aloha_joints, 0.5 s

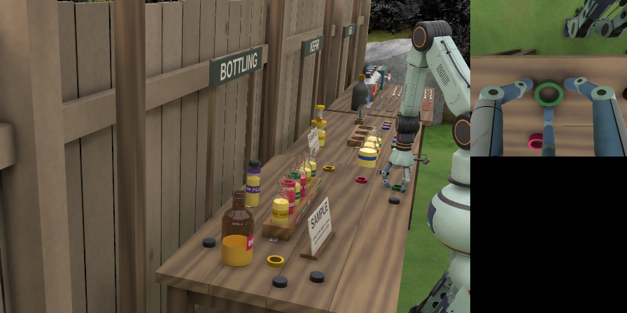R joints 51 36 131 24 11 -134, 212 -287 16, 0 0 -100, 50 87 0, 58, tips 0 -37 147, 32 18 147, -32 18 147. Torso joints 307. Base. Camera 153 1870 743, 31 -90 -30, -94 -34 4
[0.892, 0.627, 2.279, 0.410, 0.188, -2.339, 0.41, 0.000, -0.037, 0.147, 0.032, 0.018, 0.147, -0.032, 0.018, 0.147, 0.307, 0.000, 0.000, 0.000]

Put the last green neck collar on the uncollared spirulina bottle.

[0.891, 0.627, 2.280, 0.416, 0.186, -2.342, 0.26, 0.000, -0.028, 0.146, 0.024, 0.014, 0.146, -0.023, 0.013, 0.146, 0.307, 0.000, 0.000, 0.000]
